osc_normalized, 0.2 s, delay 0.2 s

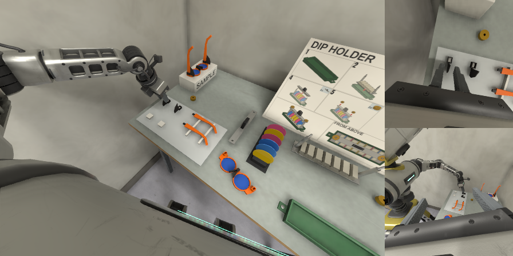R 324 -229 407, 0 98 -21, 97 5 23, 110. L 499 294 50, 32 -11 -94, -31 -95 0, 24. Base. Head 19 54. Camera 109 24 462, 55 19 -81, 33 -94 0

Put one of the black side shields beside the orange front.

[0.000, 0.000, 0.000, 0.000, 0.000, 0.000, -1.00, -0.001, 0.001, -0.009, 0.000, 0.000, 0.000, 0.57, 0.000, 0.000, 0.000, 0.000, 0.000]
